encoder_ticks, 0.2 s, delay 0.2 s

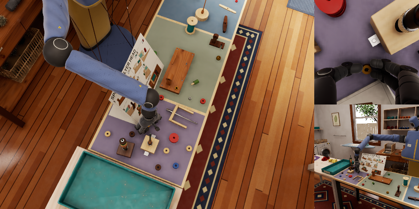R joints 101 44 -123 73 -67 14 -133, 891 -496 1, 1 0 -100, -30 -95 0, 17, tips 0 -21 158, 15 17 159, -15 19 159. Torso joints 645. Base. Camera 1157 -827 1430, -20 30 -93, 78 63 3
3196,2545,646,2880,1284,2209,540,17,0,-21,158,15,17,159,-15,19,159,645,0,0,2048

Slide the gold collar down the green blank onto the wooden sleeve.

3208,2548,648,2886,1273,2211,540,13,0,-19,157,15,17,159,-15,15,159,645,0,0,2048
